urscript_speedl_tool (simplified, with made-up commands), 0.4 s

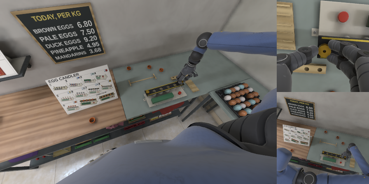R 382 693 577, 0 100 0, -94 0 -34, 17, tips 0 -20 176, 15 20 177, -15 20 177. Base. Head -14 56. Camera 791, 0 83 55, 100 0 0

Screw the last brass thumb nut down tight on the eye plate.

speedl(in_tool([0.005, 0.002, 0.000, 0.00, 0.01, 1.82]), a=5)
rq_move(250)
set_thumb([0.000, 0.000, 0.000])
set_index([0.000, 0.003, 0.002])
set_middle([0.000, 0.000, 0.000])
set_base([0.000, 0.000, 0.000])
set_head([0.00, 0.00])
